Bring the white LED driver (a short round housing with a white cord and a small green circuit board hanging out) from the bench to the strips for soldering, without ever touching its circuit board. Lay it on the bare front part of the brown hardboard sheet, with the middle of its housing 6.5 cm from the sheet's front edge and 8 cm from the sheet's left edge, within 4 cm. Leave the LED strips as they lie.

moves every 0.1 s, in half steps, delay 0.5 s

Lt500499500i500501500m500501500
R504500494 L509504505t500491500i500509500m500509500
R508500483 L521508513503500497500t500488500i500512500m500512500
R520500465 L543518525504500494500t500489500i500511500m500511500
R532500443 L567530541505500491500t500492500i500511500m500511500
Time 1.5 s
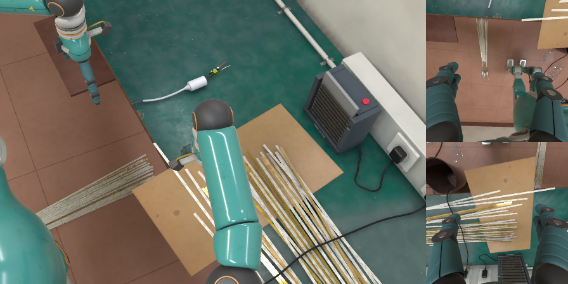C559 R515748376500600500450500587126t500425646i512574647m488574647e524701302 L443737434500600500550500413126t500575645i512426647m488426647e377707451

R540500431 L584540549504500490500t500493500i500511500m500511500
R541500428e514502427 L587544552506500489500t500494500i500511500m500511500
R539500429e510502426 L587548552506500489500t500494500i500511500m500511500
R539500429e507504430 L585550553506500489500t500494500i500511500m500511500
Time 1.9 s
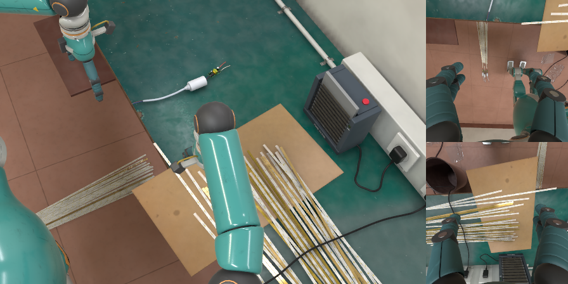C559 R516748373500600500450500587126t500425646i512574647m488574647e525701301 L447738436501600501550500413112t500565646i512436647m488436647e378707452

R541500428e504506433 L585552551508500488500t500493500i500511500m500511500
R541500428 L584556549508500488500t500492500i500510500m500510500
R536500432 L579558547506500489500t500491500i500505500m500505500e551510502
R533500440 L577562548505500487500t500491500i500504500m500504500e548512501
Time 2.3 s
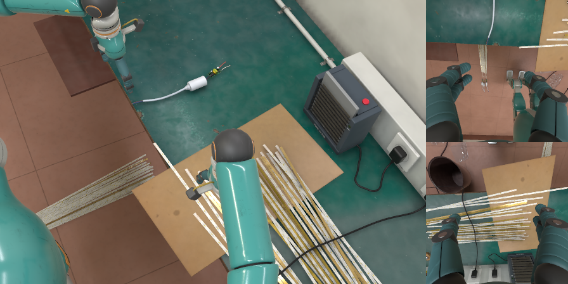C559 R524748359500600501450499587126t500425646i512574647m488574647e529703287 L464747447508600504550500413091t500557646i512448647m488448647e387707453

R525500457 L576566546507500486500t500491500
R516500471 L573574543508500488500t500499499i500504499m500504499
R509500485 L566572537506500489500t500488498i500512498m500512498
L555568531506500489500t500496499i500503499m500503499
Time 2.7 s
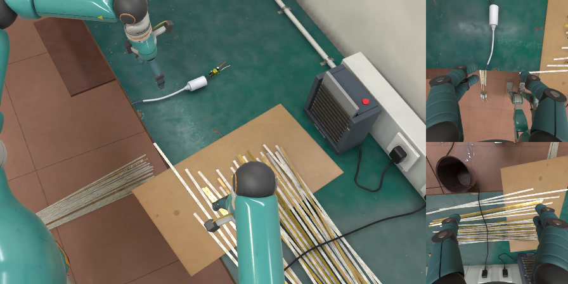C559 R533748343500600501450499587126t500425646i512574647m488574647e530704271 L482759458515598509550500413071t500549646i512461647m488461647e398709455

L541554524506500489500t500498500i500497500m500497500
L524536516505500491500
L512518508i500495501m500495501
L505506502501500497500
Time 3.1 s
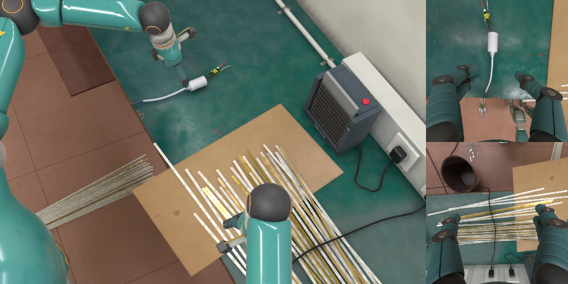C559 R538748335500600501450499586126t500425646i512574647m488574647e529705262 L496771467522597513550500413060t500541646i512463647m488463647e409713455

hold
hold
L498500501t500499500i500501500m500501500
L498500512t500495500i500505500m500505500
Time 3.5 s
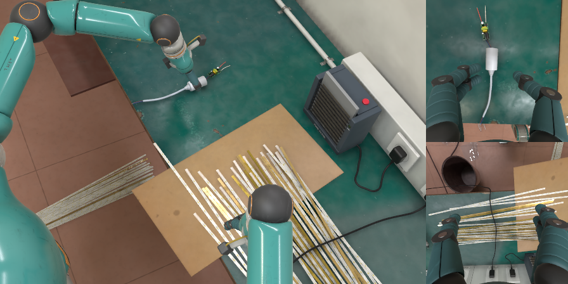C559 R538748334500600500450500587126t500425646i512574647m488574647e529705262 L506784473529594517550500413056t500537645i512464646m488464646e415719455

L501502523500498500500
L508524523t500495500i500505500m500505500
L511546517499498498500t500498500i500501500m500501500
L512554512t500495499i500504499m500504499e519518498
L512546508t500498500i500502500m500502500
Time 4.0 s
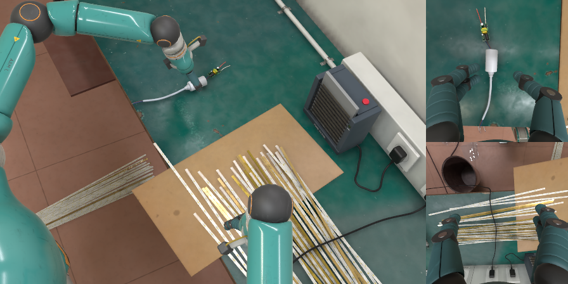C559 R538748334500600500450500587126t500425646i512574647m488574647e529705262 L506784473529594517550500413058t500538645i512463647m488463647e415719455

L508532503502498499500t500495499i500504499m500504499
L503522501t500496500i500504500m500504500
L501510502i500505500m500505500
Lt500497501
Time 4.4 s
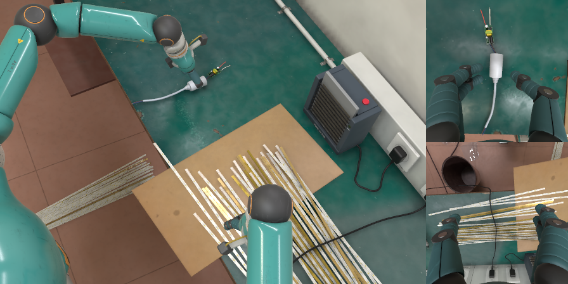C559 R538748334500600500450500587126t500425646i512574647m488574647e529705262 L507789477529594517551500414048t500532645i512468647m488468647e417722455

Lt500497501i500504501m500504501
Lt500496500i500504500m500504500
Lt500495500i500505500m500505500
Lt500495500i500505500m500505500
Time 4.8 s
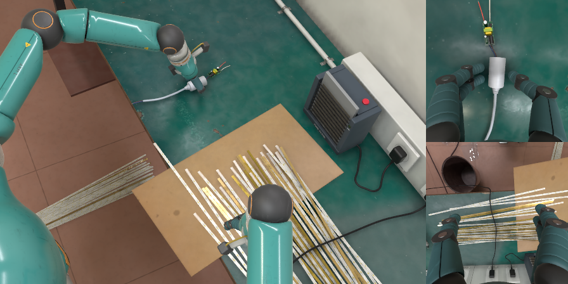C559 R538748334500600500450500587126t500425646i512574647m488574647e529705262 L509796478530594518552500414040t500528645i512471646m488471646e420724455

Lt500495500i500505500m500505500
Lt500498500i500501500m500501500
L500498500t500494498i500504499m500504499
L502488499t500490496i500507497m500507497
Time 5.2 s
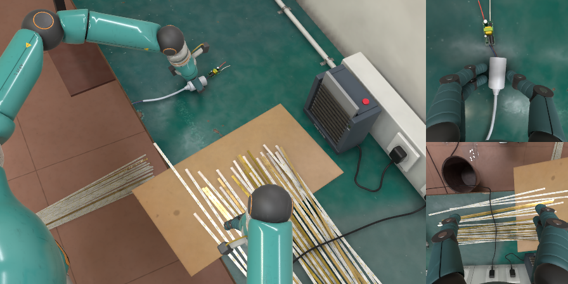C559 R538748334500600500450500587126t500425646i512574647m488574647e529705262 L509797478530594518552500414033t500525646i512475647m488475647e420725455

L501474497500502500500t500489496i500508497m500508497
L499450492500508500500t500488496i500510497m500510497
L499428483500516500500t500489496
L498412470500526500500
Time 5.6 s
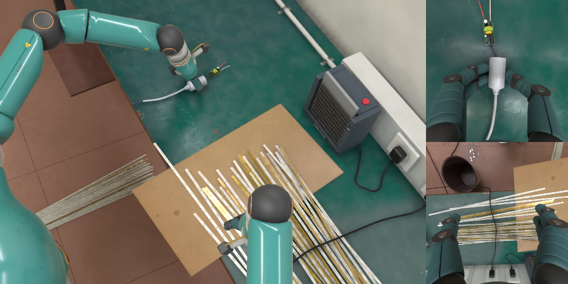C559 R538748334500600500450500587126t500425646i512574647m488574647e529705262 L509797478530594518552500414026t500522646i512478647m488478647e420725455

L496408456500534500500
L495414437500538500500
L493428423500538500500
L493444412501538502500e491472495
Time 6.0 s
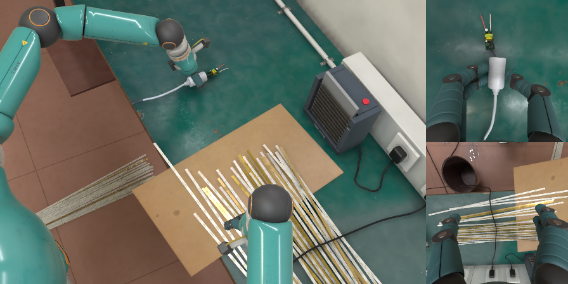C559 R538748334500600500450500587126t500425646i512574647m488574647e529705262 L509789477530594517548500412024t500520645i512479646m488479646e419723455

L492458404501538502500e491476495
L493472397498538501500e498486496
L492482395498538501500e503490497
L493490392498538501500e511492495
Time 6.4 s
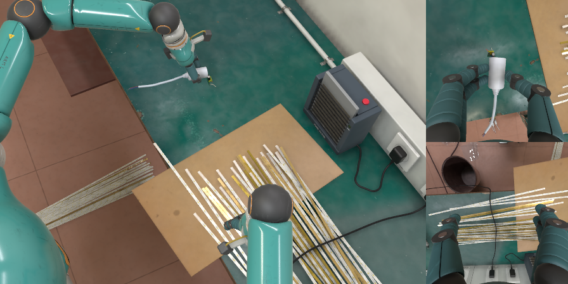C559 R538748334500600500450500587126t500425646i512574647m488574647e529705262 L508770466534594509525500403024t500520645i512479646m488479646e415716455

L493494392500538500500e515492494
L493500392500538500500
L491502393498538501500
L491506393498536501500
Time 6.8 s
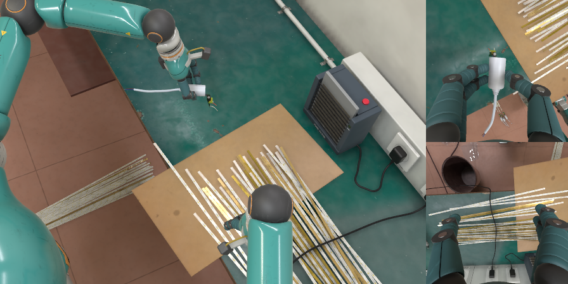C559 R538748334500600500450500587126t500425646i512574647m488574647e529705262 L507762444535594499496500400024t500520645i512479646m488479647e413712454

L493508392500536500500
L494512394500538500500e545496483
L494514394498538501500e548494480
L492516395498538501500
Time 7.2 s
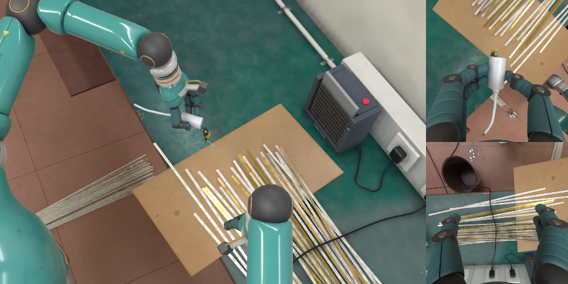C559 R538748334500600500450500587126t500425646i512574647m488574647e529705262 L505761420533594490468501405024t500520645i512479646m488479647e416710453

L493518397498538501500
L492518405500538500500
L494518420500536500500
L498516444500530500500
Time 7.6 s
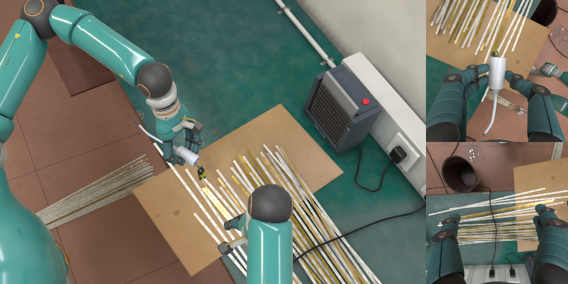C559 R538748334500600500450500587126t500425646i512574647m488574647e529705262 L504763397528594481443501418024t500520645i512479646m488479647e424710450

L499510466498520501500
L500504485498510501500
hold
hold
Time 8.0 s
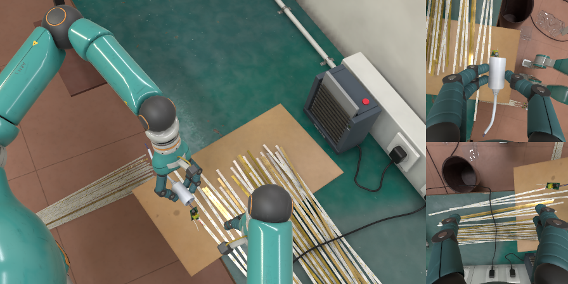C559 R538748334500600500450500587126t500425646i512574647m488574647e529705262 L502767375522594474422500437024t500520645i512479646m488479647e436710444

hold
L500516504
L499534509
L494550518e490518513
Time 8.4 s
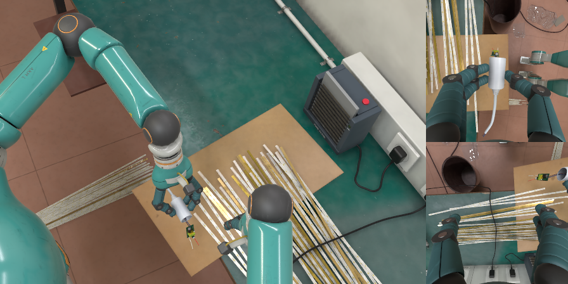C559 R538748334500600500450500587126t500425646i512574647m488574647e529705262 L502769369517594471415500448024t500520645i512479646m488479647e442712441

L491560525e484522518
L485564532499498498500
L481562536
L480554539
L479546537502498499500
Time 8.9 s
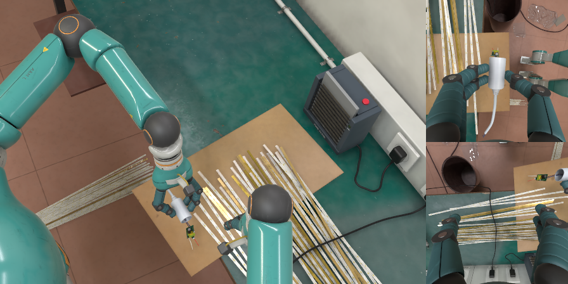C559 R538748334500600500450500587126t500425646i512574647m488574647e529705262 L502771369518594471415499447024t500520645i512479646m488479647e442714442

L483538531
L486530523
L491522515
L496514506
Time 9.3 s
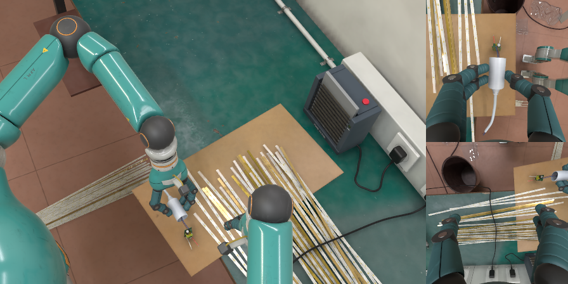C559 R538748334500600500450500587126t500425646i512574647m488574647e529705262 L499786376518594471415500447024t500520645i512479646m488479647e437720446

hold
L500502500
hold
hold
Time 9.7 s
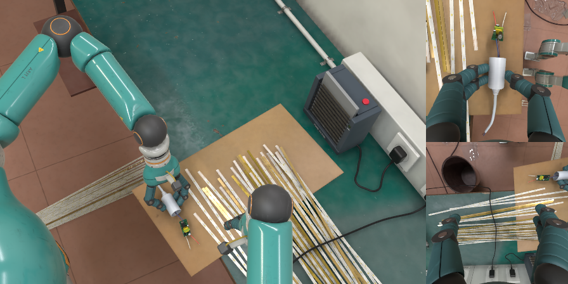C559 R538748334500600500450500587126t500425646i512574647m488574647e529705262 L495794383519594471416501446024t500520645i512479646m488479647e432724450

Li500508498m500509498
Lt500495498i500504499m500504499
Lt500501500i500499500m500499500
Lt500502500i500499500m500498500
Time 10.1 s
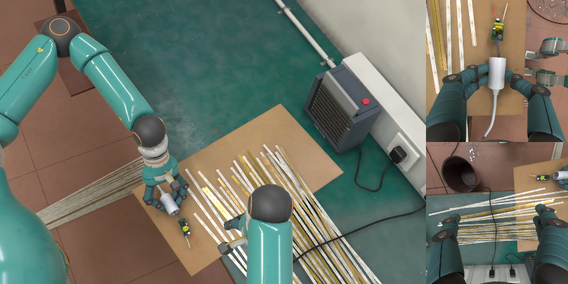C559 R538748334500600500450500587126t500425646i512574647m488574647e529705262 L495796384519594471416501446024t500520645i512479646m488479647e431725451

Lt500503500i500497500m500497500
Lt500504500i500496500m500496500
Lt500506500i500494500m500495500
Li500496500
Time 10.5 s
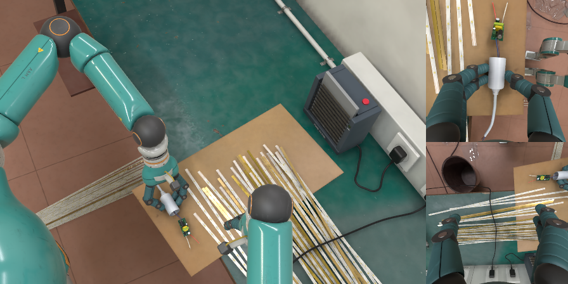C559 R538748334500600500450500587126t500425646i512574647m488574647e529705262 L495796384519594471416501446025t500521645i512479647m488479647e431725451

hold
hold
hold
L498492501t500503500i500497500m500497500
L497476503t500501500i500499500m500500499
